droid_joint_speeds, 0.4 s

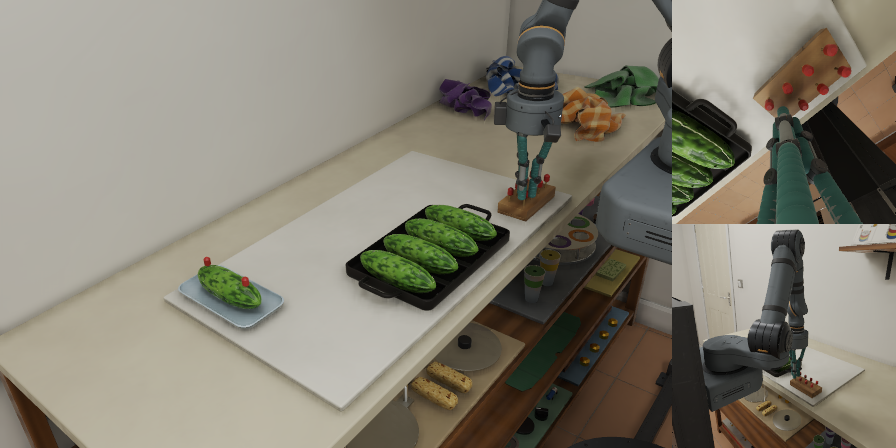R joints 61 -90 23 138 -6 22 22, 360 -15 70, 0 0 -100, 3 -100 0, 10. Torso joints 807. Base. Camera -146 1034 671, 61 -61 -51, -73 -68 -6

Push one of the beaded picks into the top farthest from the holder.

[-0.08, -0.02, -0.29, -0.12, -0.12, 0.47, -0.02, 0.95, -0.002, 0.000, 0.000, 0.000]
